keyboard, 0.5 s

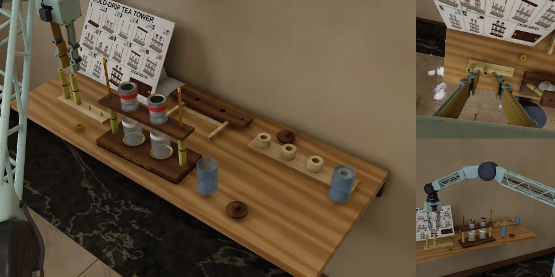R -461 782 1374, 0 100 0, 82 0 -57, 38. Base. Camera 957, 0 63 78, 100 0 0

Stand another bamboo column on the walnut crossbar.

> f22
